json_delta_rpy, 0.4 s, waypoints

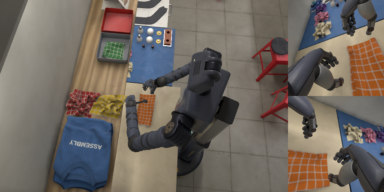R 383 -161 78, -8 13 -99, 98 -15 -10, 42, tips 15 18 124, 21 75 125, 4 75 125, -12 76 122, -28 78 109. L 433 -17 77, -15 0 -99, -63 77 10, 41, tips 15 -19 124, 21 -75 125, 4 -75 126, -12 -76 122, -28 -77 109. Base. Camera 97 559 1784, 16 -36 -92, -90 -44 1

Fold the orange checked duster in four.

{"right": {"position": {"x": -56.5, "y": 62.9, "z": -16.1}, "rotation": {"roll": 0.9, "pitch": -5.9, "yaw": -25.3}, "thumb": {"thumb_x": 0.1, "thumb_y": 0.4, "thumb_z": 0.0}, "index": {"index_x": 0.0, "index_y": 0.1, "index_z": 0.0}, "middle": {"middle_x": 0.0, "middle_y": 0.1, "middle_z": 0.0}, "little": {"little_x": 0.1, "little_y": 0.2, "little_z": 0.0}}, "left": {"position": {"x": -20.7, "y": -4.2, "z": -15.6}, "rotation": {"roll": -5.3, "pitch": -2.1, "yaw": -26.5}, "thumb": {"thumb_x": 0.1, "thumb_y": -0.4, "thumb_z": 0.0}, "index": {"index_x": 0.0, "index_y": -0.1, "index_z": 0.0}, "middle": {"middle_x": 0.0, "middle_y": -0.1, "middle_z": 0.0}, "ring": {"ring_x": 0.0, "ring_y": -0.1, "ring_z": 0.0}, "little": {"little_x": 0.0, "little_y": -0.2, "little_z": 0.0}}, "base": {"forward": 0.1, "left": 0.0, "turn_left": 0.0}}
